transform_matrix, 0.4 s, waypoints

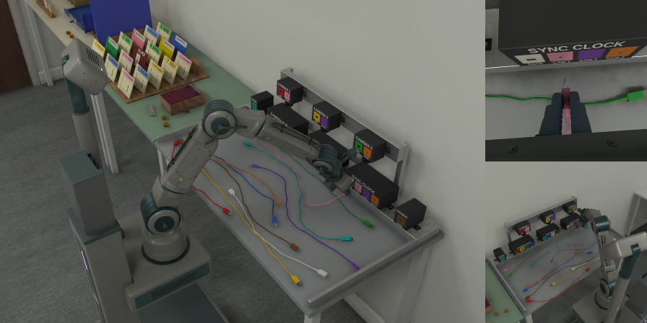R 647 -231 74, 50 0 -86, 2 -100 1, 9. Base. Camera -366 -1210 1279, 41 67 -62, 84 -54 -2
matrix: 0.864 0.020 0.504 0.647 0.020 -1.000 0.005 -0.231 0.504 0.006 -0.864 0.074; gripper: 0.009
base: 0.000 0.000 0.000

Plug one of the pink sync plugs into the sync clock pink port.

matrix: 0.863 0.019 0.505 0.650 0.018 -1.000 0.006 -0.232 0.505 0.004 -0.863 0.070; gripper: 0.000
